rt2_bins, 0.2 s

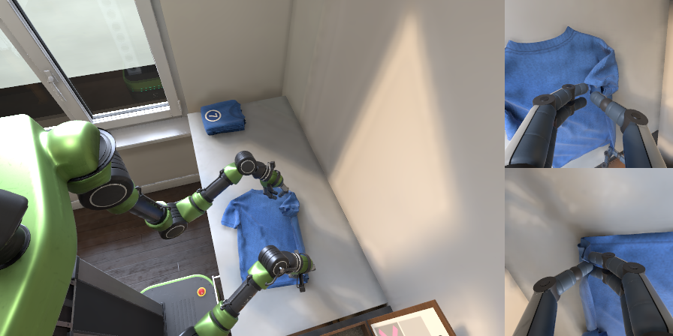R 590 -15 854, 23 -3 -97, -96 13 -23, 0, tips 0 -3 141, 12 8 144, -12 7 145. L 587 290 906, 26 -12 -96, 86 -42 29, 3, tips 0 11 144, 12 -10 146, -12 -10 146. Base. Camera 342 -212 1925, 15 54 -83, 97 -25 1

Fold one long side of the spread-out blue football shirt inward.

0 128 128 128 128 128 128 255 128 128 128 128 128 128 128 128 128 130 134 128 118 115 110 221 128 130 128 128 126 128 128 126 128 128 128 128
